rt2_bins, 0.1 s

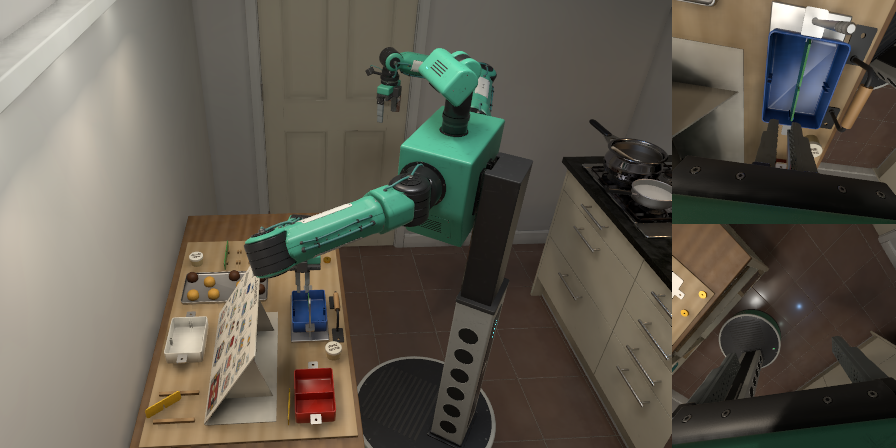R 432 -402 453, 0 0 -100, 0 -100 0, 110. L 363 317 156, -11 17 -98, -84 -54 1, 14. Base. Camera -337 1407 1308, 39 -72 -57, -87 -49 2

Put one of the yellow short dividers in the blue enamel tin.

0 128 128 128 128 128 128 0 132 140 147 128 128 122 222 128 128 128
